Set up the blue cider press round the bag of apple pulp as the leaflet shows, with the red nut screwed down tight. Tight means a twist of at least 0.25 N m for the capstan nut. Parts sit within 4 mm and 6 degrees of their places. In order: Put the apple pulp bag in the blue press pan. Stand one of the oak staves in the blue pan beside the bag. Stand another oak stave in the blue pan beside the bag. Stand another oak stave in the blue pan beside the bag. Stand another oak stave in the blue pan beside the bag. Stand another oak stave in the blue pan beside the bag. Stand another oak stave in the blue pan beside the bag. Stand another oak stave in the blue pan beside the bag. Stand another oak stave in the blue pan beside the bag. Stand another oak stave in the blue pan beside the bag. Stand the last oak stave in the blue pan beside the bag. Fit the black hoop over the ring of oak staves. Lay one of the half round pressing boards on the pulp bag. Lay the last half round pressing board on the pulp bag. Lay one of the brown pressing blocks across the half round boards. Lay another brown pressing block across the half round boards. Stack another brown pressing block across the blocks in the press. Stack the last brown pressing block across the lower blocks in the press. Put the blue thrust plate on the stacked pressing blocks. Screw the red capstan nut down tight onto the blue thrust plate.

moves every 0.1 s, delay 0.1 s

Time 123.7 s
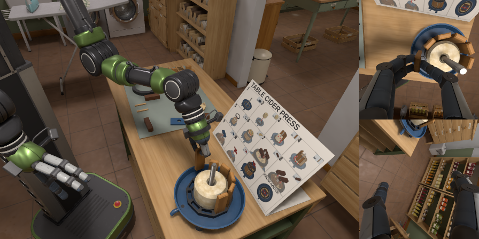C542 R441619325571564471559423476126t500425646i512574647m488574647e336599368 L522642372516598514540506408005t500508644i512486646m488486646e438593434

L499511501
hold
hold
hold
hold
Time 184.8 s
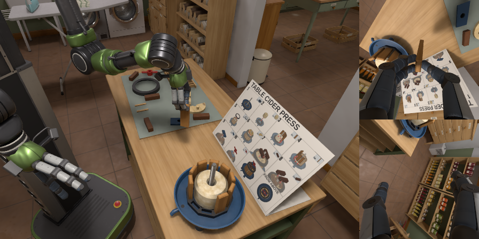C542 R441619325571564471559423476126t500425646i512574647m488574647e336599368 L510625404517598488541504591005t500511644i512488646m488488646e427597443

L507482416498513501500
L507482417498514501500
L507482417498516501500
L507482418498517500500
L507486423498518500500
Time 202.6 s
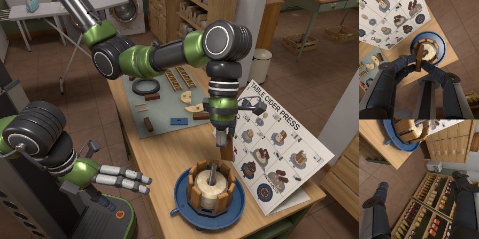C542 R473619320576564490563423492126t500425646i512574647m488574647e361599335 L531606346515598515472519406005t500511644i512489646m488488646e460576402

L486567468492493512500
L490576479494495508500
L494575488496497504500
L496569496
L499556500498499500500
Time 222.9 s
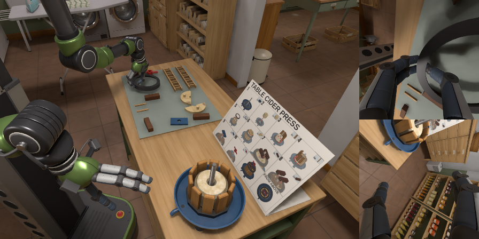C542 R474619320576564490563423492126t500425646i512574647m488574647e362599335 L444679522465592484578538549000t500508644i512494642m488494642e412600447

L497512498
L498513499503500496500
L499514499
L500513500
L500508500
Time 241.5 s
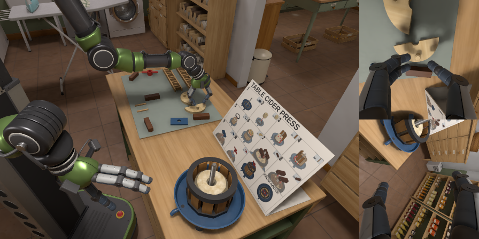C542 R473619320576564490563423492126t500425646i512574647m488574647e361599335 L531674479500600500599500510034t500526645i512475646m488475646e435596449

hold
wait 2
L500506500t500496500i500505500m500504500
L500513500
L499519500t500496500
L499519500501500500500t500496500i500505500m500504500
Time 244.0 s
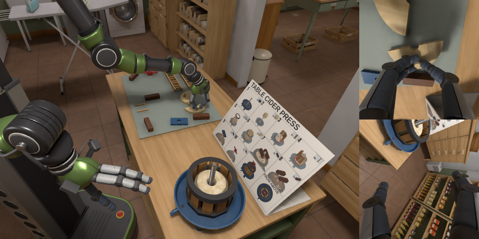C542 R474619320576564490563423492126t500425646i512574647m488574647e361599335 L531682479500600501599500510003t500511646i512493647m488488647e438595450

L500474498501503500500
L503462494508513503500
L505459489515525507500
L508461484522536510500
L510465481526542510500
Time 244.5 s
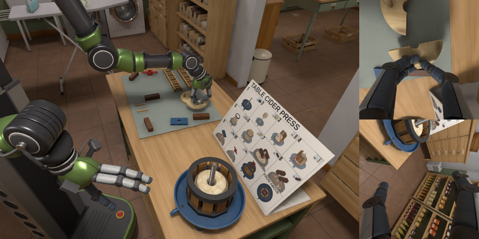C542 R473619320576564490563423492126t500425646i512574647m488574647e361599335 L532670477496599514599506489003t500511646i512493647m488488647e436596447

L512470478527545508500
L512473476528546506500
L512474474527546504500
L512474472526546503500
L513474469525546502500
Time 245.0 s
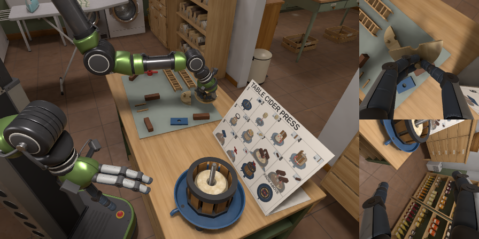C542 R474619320576564490563423492126t500425646i512574647m488574647e361599335 L538658468510586551573528438003t500511646i512493647m488488647e433597442

L514474467525545502500t500495498m500504499
L515474465524545502500
L516474462524544502500t500494497i500504498m500505498
L516473460523543501500t500494498
L516474458522543501500t500495498
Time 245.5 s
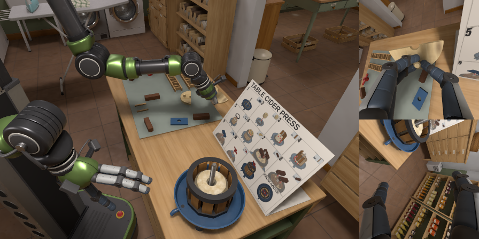C542 R474619320576564490563423492126t500425646i512574647m488574647e361599335 L545647454545566560525555420002t500510645i512493646m488488647e429598438

L515475456521542502500
L515476455520541502500
L514478454520541503500
L513478453519540503500
L511480452519540503500
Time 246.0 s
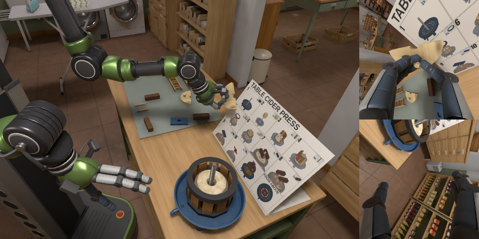C542 R473619320576564490563423492126t500425646i512574647m488574647e361599335 L551638437572554544484575435002t500510645i512493646m488488647e428598436

L510482452519539503500
L508484451519538504500
L507486451520538504500
L505487451520537503500
L504489451520538502500
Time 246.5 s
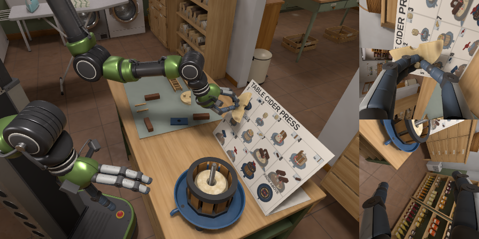C542 R474619320576564490563423492126t500425646i512574647m488574647e361599335 L555631414586549511454586480002t500510645i512493646m488488647e432597433

L502490452520537501500
L501491452520537501500
L499492452520538500500
L498494453520538500500t500496499i500502500
L497496453520539499500
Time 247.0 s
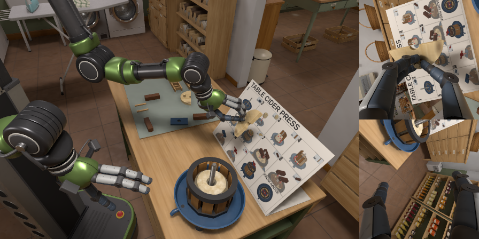C542 R474619320576564490563423492126t500425646i512574647m488574647e361599335 L556628396585550483454585525002t500510645i512493646m488488647e435596430

L495498454519539499500t500497499
L493499454520540500500i500502499
L492500456520540500500
L490501457521541501500
L489502459521542501500
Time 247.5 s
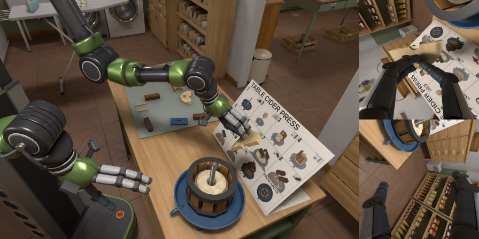C542 R473619320576564490563423492126t500425646i512574647m488574647e361599335 L553628374564560453486570570002t500511646i512493647m488488647e441593424

L487503460521543501500
L486503463522544501500
L486503465522545501500
L485503468523545501500
L485503471524546501500
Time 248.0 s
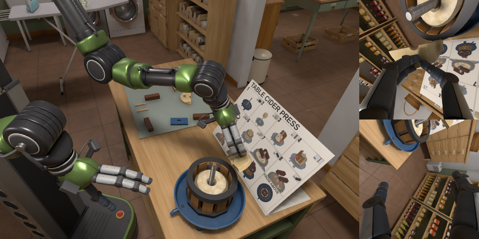C542 R473619320576564490563423492126t500425646i512574647m488574647e361599335 L547630359530577444534546582002t500511646i512493647m488488647e448588417

L484502474524546502500
L485502476525547501500
L484502478526547501500
L484503480527548499500t500495498m500506498
L483505482527547498500i500503499
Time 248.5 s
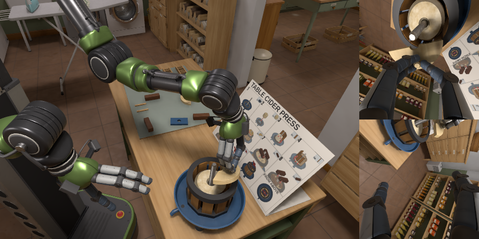C542 R474619320576564490563423492126t500425646i512574647m488574647e361599335 L540632349498594467581520555002t500511645i512493647m488488647e455581407

L484510485526544496500
L486515488524539495500
L489522493517527496500
L493525497510516497500i500502499
L496521500t500497499i500501499m500505498
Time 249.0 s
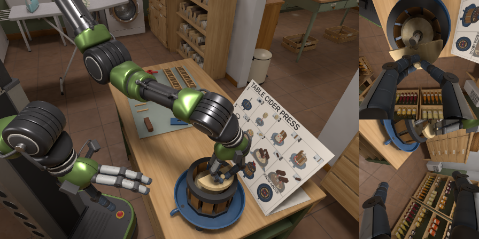C542 R473619320576564490563423492126t500425646i512574647m488574647e361599335 L535639345495600499599505513002t500510645i512493647m488489647e454578400

hold
hold
hold
hold
hold
hold
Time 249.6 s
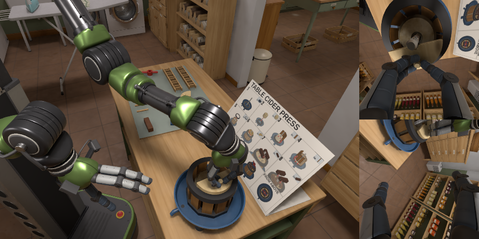C542 R473619320576564490563423492126t500425646i512574647m488574647e361599335 L534642345496600500599504511002t500511645i512493646m488489647e454578399

hold
hold
L500499502
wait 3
L499500506500503500500
L498501509500505501500
L498505509
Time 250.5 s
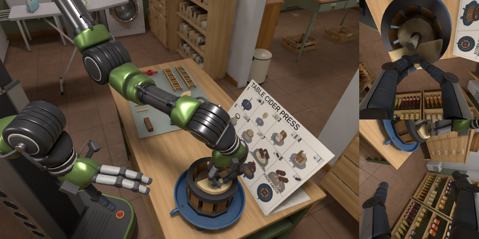C542 R473619320576564490563423492126t500425646i512574647m488574647e361599335 L535643346495600500599504510002t500511645i512493646m488489647e453579401

L498507506
L499511502
L499513500
L500513499
L499513500
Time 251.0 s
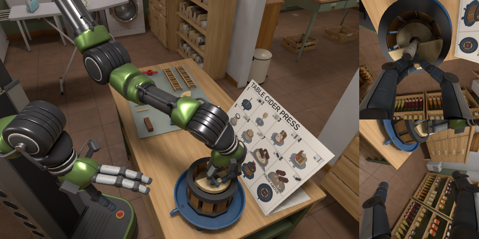C542 R473619320576564490563423492126t500425646i512574647m488574647e361599335 L535647347494600500600506507002t500511645i512493646m488489647e454579401

L499512501
L499511502
L499508502
hold
hold
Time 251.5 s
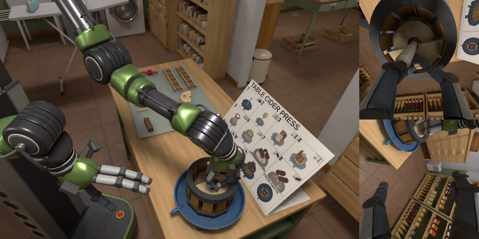C542 R473619320576564490563423492126t500425646i512574647m488574647e361599335 L535651347495600500600505507002t500511645i512493646m488489647e454579400

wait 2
Lt500498499i500501500m500503499
Lt500499500i500500501m500500501
Lt500502500i500498500m500498500
Lt500503500i500497500m500497500
Lt500504500i500495500m500496500
Lt500505500i500491500m500494500
Lm500496500
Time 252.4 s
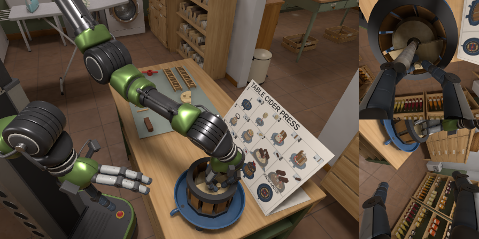C542 R473619320576564490563423492126t500425646i512574647m488574647e361599335 L535652348495600500600505507010t500514646i512489647m488485647e454579401

Lm500499500
Li500498500
hold
L499495501
L499488501
L499480501
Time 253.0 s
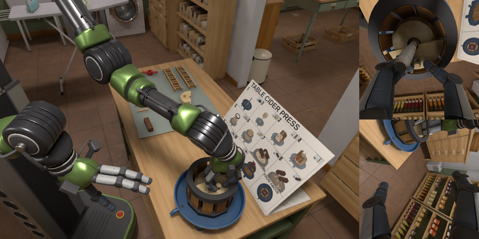C542 R473619320576564490563423492126t500425646i512574647m488574647e361599335 L535651348495600500600505507017t500517646i512483647m488483647e454579401

L499474501
L499476501
L499483501
L499492501
hold
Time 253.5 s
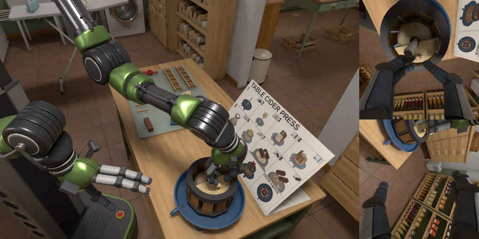C542 R473619320576564490563423492126t500425646i512574647m488574647e361599335 L535643348495600500600505507017t500517646i512483647m488483647e453580401

hold
L499488502t500504500i500496500m500497500
L498477505500499500500t500509500i500491500m500492500
L497466512499497499500t500509500
L496464521500493499500
L494470537500489499500
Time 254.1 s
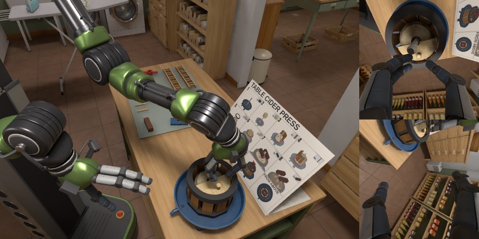C542 R474619320576564490563423492126t500425646i512574647m488574647e361599335 L534636349495600499600505509032t500525646i512476647m488476647e452582403

L492480551500484499500
L489495566500479498500
L487507576501476498500
L486515582501474498500
L486519584501474499500
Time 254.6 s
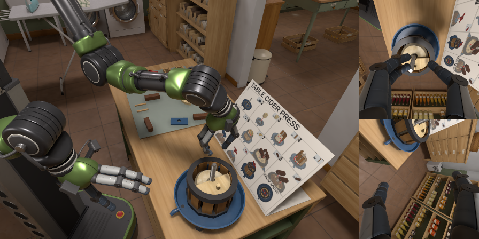C542 R473619320576564490563423492126t500425646i512574647m488574647e361599335 L531631372498600498594502534035t500527646i512475647m488475647e443591416

L486521583501473499500
L486522583502473499500
L486522582502473499500
L486522583502473499500
L486522583501473499500
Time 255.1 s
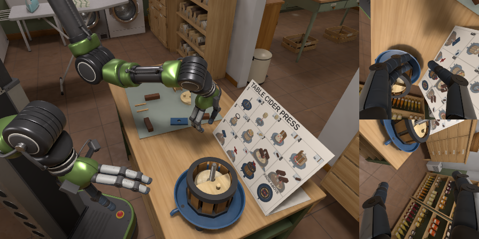C542 R473619320576564490563423492126t500425646i512574647m488574647e361599335 L527640406500600499575501566035t500527646i512475647m488475647e433596429

L486522583501473500500
L486521583501473500500
L486521583501473500500
L486521583501474500500
L486521582501474500500
